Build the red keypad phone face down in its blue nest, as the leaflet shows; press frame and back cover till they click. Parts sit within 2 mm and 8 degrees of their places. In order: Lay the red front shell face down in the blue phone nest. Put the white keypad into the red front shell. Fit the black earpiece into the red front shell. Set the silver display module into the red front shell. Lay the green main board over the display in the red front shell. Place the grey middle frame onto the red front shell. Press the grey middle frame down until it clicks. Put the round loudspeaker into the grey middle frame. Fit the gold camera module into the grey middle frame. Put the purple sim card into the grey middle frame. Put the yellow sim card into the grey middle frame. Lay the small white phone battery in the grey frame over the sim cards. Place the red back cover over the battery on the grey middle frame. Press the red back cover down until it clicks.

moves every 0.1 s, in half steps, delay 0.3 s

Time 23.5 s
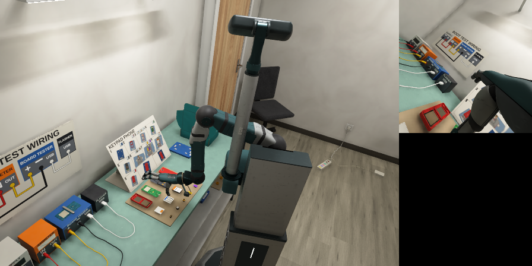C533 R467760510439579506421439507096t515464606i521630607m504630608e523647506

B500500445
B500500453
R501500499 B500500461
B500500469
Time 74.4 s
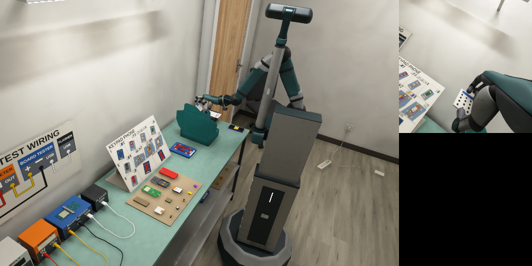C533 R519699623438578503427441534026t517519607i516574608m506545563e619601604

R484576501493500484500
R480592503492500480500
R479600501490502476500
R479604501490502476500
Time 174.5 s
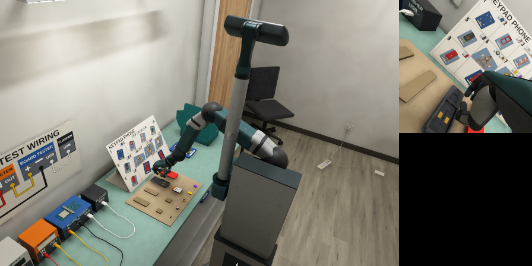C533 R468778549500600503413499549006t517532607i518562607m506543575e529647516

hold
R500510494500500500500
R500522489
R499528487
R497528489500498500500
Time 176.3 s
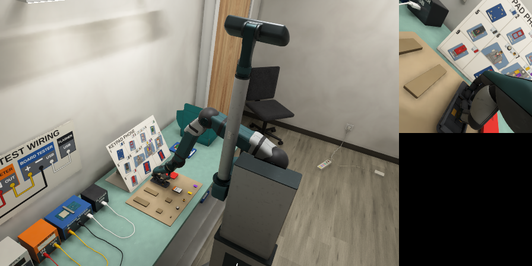C533 R468787546500600503412499548000t517535606i518558608m506543575e526655516

Rt501501499i501496498m500500498
Rt501503498i501494497m500500497
Ri501494497m500500497
Rt501505498i501494497m500500497
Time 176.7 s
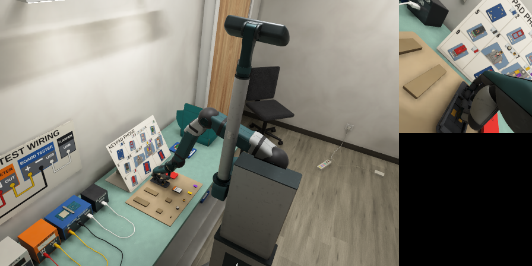C533 R467787546500600503412498548000t517536606i519557608m506543574e526655516

R503498500m500500497
R503492500m500500497
R501482499i501493497m500500497
R500476500m500500497
R500474500
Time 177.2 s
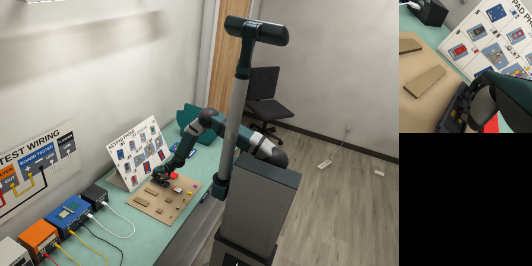C533 R468787546500600503412499548000t518536606i519556608m506543570e526655516

R501476501t500506497m500500497
R500482500
R501490499
Rm500501498
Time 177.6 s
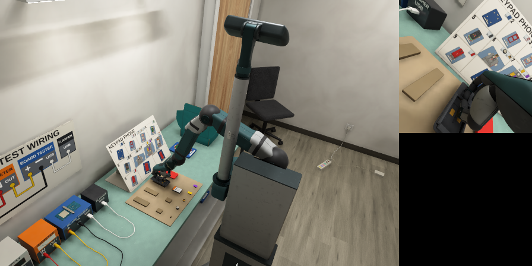C533 R468782546500600503412499548000t518536606i519555608m506543566e527651515

hold
hold
R496488499
R489472497
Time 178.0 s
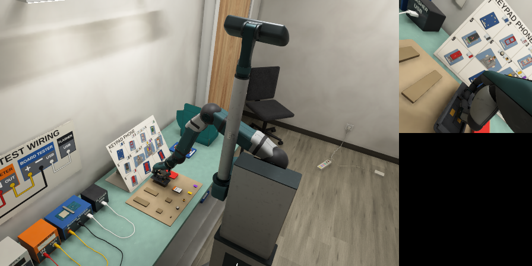C533 R468780546500600503412499548000t518536606i519555608m506544563e528649515

R480450494499500501500
R473432493497498500500
R466416491
R462408490497498500500
R459404487497498500500
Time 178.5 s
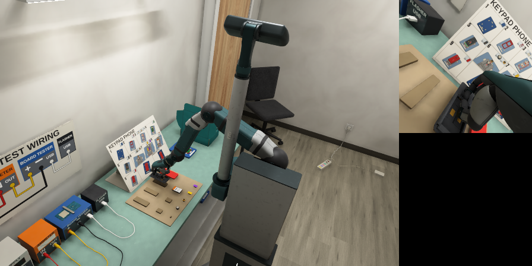C533 R465775546499600502412498548000t518536606i519555608m506545563e529645514

R461402488497498500500
R463408488497498500500
R466414488
R472432491
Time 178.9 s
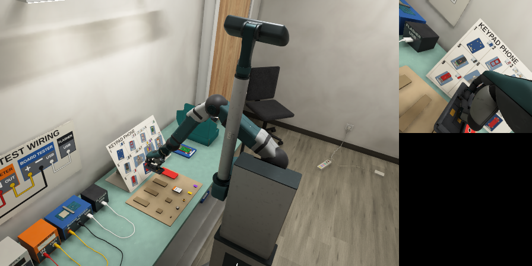C533 R458756544499600500411499546000t518536606i519555608m506545563e532633509

R479450493500498500500
R487470496
R492482497500500500500
hold
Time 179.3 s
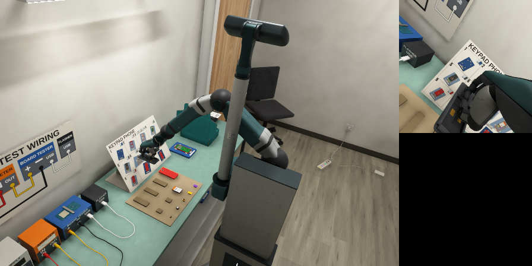C533 R451739542499600499411500545000t518536606i519555608m506545563e536625504

hold
hold
B502500500
B508500500
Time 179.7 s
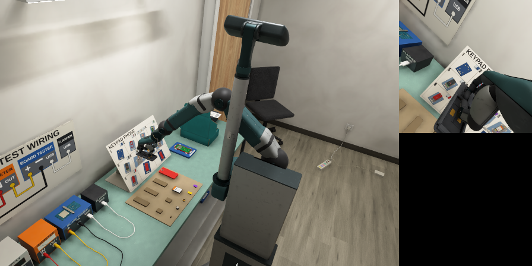C533 R449734541499600499411500545000t518536606i519555608m506545563e537624503

B516500500
B525500500
R503498503 B534500500
B542500501
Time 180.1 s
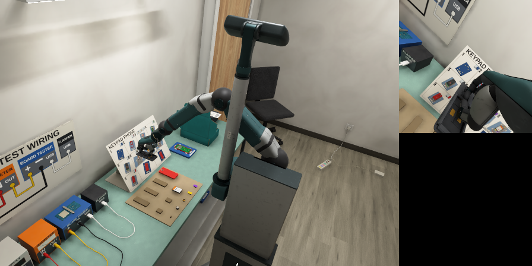C533 R449735542499600499411500545000t518536606i519555608m506545563e537624504

B549500501
B555500501
B561500500
B566500501
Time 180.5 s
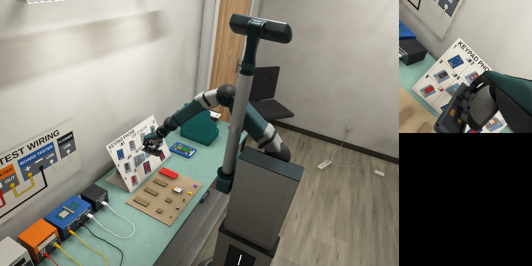C533 R456734553499600499411500545000t518536606i519555608m506545563e544624516

B569500501
B571500501
B573500501
B573500501
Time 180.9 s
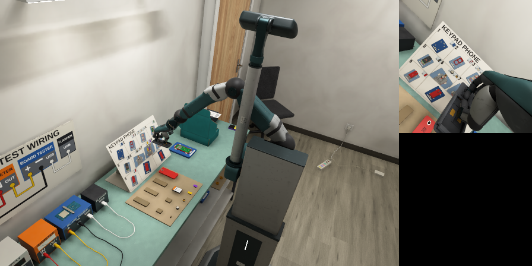C533 R468734575499600499411500545000t518536606i519555608m506545563e556624538

B572500500
B570500500
B567500501
B563500501
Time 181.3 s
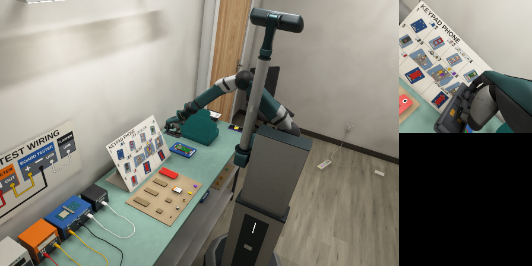C533 R482734602499600499410500544000t518536606i519555608m506545563e570624564

B558500501
B552500500
B545500500
B537500500
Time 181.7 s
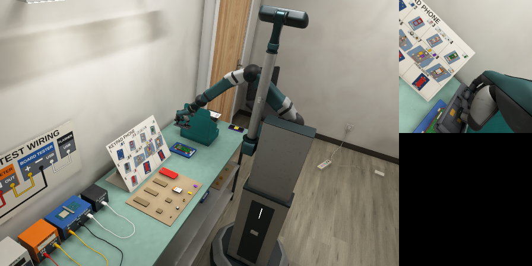C533 R495734626499600499410500544000t518536606i519555608m506545563e583624589

B529500501
B520500500
B511500500
hold
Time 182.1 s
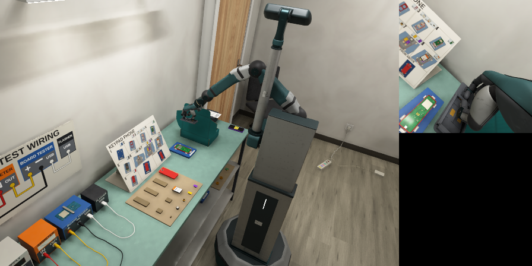C533 R504734643499600499410500544000t518536606i519555608m506545563e592624606

hold
hold
hold
Rt499505498i501493496
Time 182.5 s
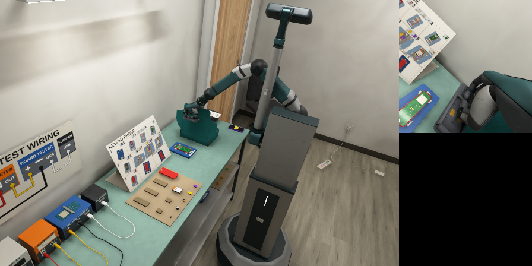C533 R507734648499600499410500544000t518536606i519555608m506545563e595624611

hold
hold
R497512494500500500500
R493530490499500501500
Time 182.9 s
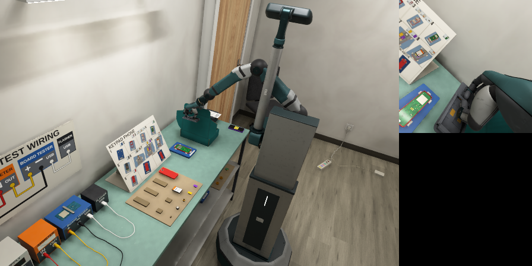C533 R507734648499600499410500544000t518536606i519555608m506545563e595624611

R486554480
R481570471499498504500
R476586464499498504500
R476594462497498506500
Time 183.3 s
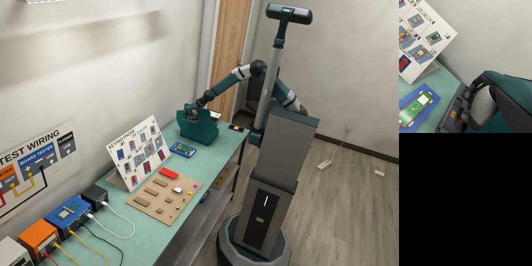C533 R506737647499600498410500544000t517536606i519555608m506544563e593626611

R475600460497498506500
R475600460497498506500
R476594464497498506500
R481584471
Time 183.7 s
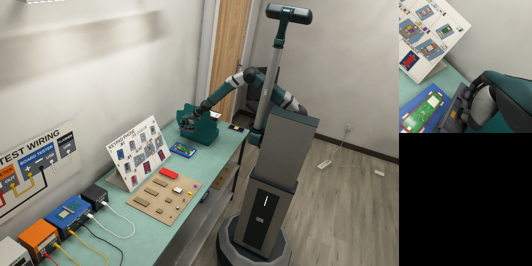C533 R501754640497600496410499543000t517536606i519555608m506544563e585637611

R490564481499500504500
R497544491
R500526497
R500514500
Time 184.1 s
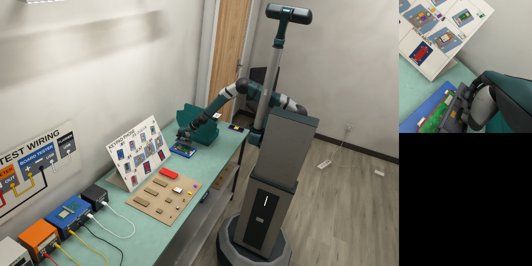C533 R496774633494600494409497542000t517536606i519555608m506544563e578653610

R500506500
hold
hold
hold
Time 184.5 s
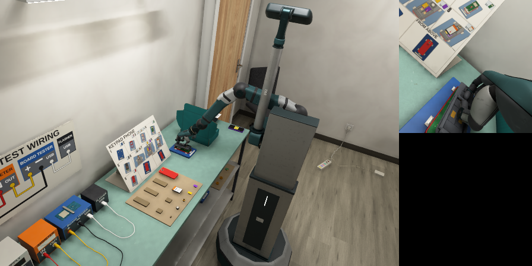C533 R496781632493600494409496542000t517536606i519555608m506544563e577659610

hold
hold
R501498501
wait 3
R501502499499502501500
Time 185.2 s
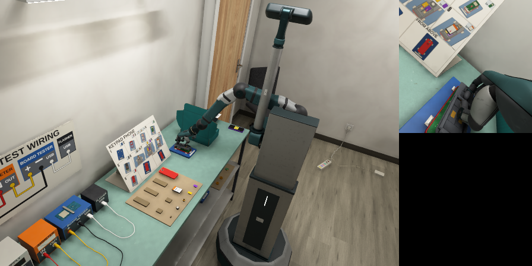C533 R496781632493600494409496542000t517536606i519555608m506544563e577659610

R503504497496506501500
R504506496494508503500
R504506496493510504500
R504508496494508503500
R503508497496504501500
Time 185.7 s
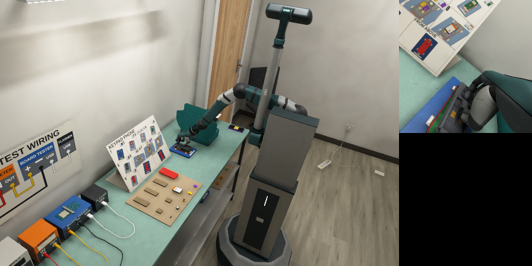C533 R496782632492599492411496544000t517536606i519555608m506544563e577659610

R501508499499502501500
R501506499
R500504500
hold
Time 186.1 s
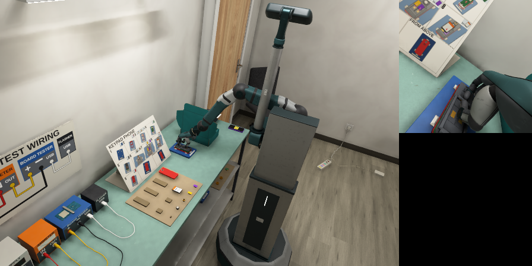C533 R497783631490599489413496549000t517536606i519555608m506544563e576660610

hold
hold
hold
R500500497
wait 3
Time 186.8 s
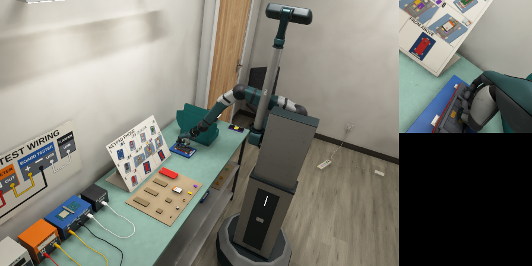C533 R497784631489599489413496549000t517536606i519555608m506544563e576661610

hold
R499498499
hold
hold
hold
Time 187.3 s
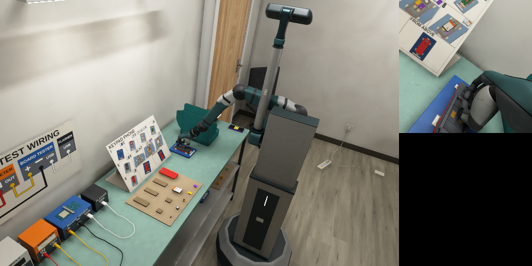C533 R497784631489599489413496549000t517536606i519555608m506544563e576661610

Rt501503499i501496498
Rt501500500i500499500
Rt500498500i500502500
Rt499495500i499505500
Ri499506499m500500501
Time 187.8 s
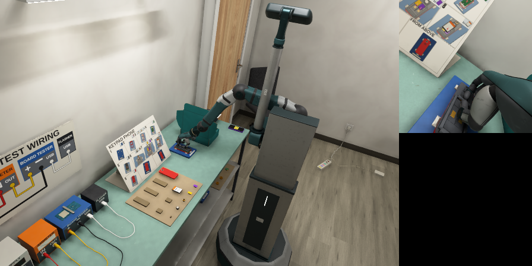C533 R496784631489599489413496549000t517536606i519555609m506544563e576661610

Rt500498500m500499505
Rm500498507
Ri500501500m500499507
Rm500500506
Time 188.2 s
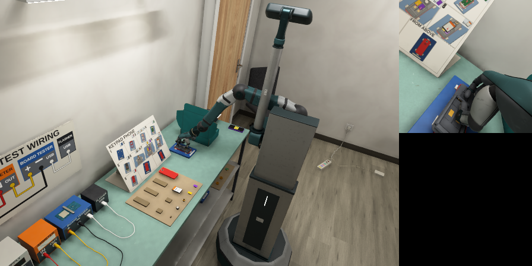C533 R496784631489599489413496549006t517531606i518560608m506544563e576661610

Rm500501504
Rm500500502
Rm500500502
hold
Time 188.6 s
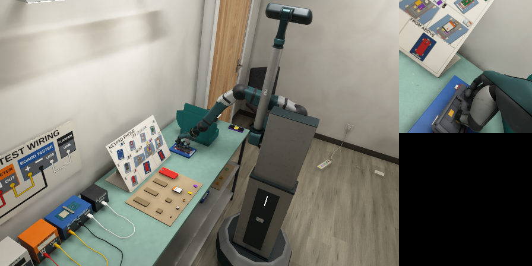C533 R496784631489599489413496549005t517532606i518562608m506543572e576661610

R501502499
R501506499
R500506500t500505500i500495500
Rm500501500
Ri500495500
Ri501495500
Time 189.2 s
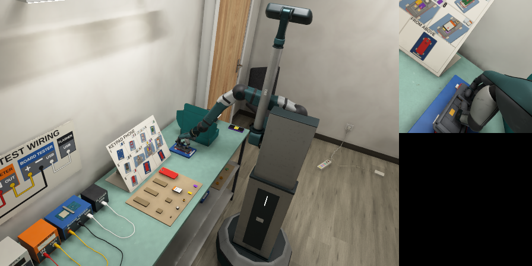C533 R496785631489599489413496549005t517532606i518562608m506543574e576661610

Ri500499499
Rt500497500i500499499
Rt500499499i500497498
Rt501501498i501495498m500500497
Rt501503498
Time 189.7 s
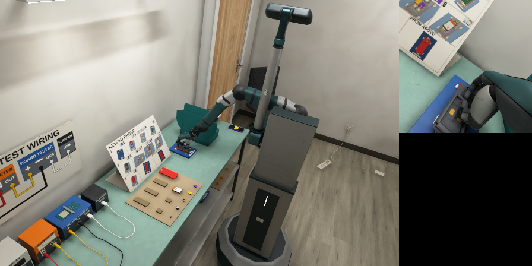C533 R496785631489599489413496549000t517537606i519557608m506544574e576662610

Rm500500497
Rt500503499i500497499m500500497
Rt500504499i500496499m500500497
Rm500500497
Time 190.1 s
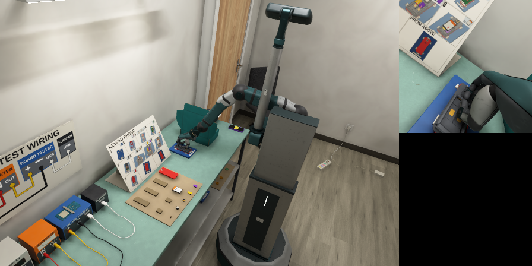C533 R496785631489599489413496549000t518536605i519554607m506544571e576662610

Rt501505498i501496498m500500497
R501502499501498499500i501495498m500500497
R501500499503496497500m500500497
R503500500503494497500
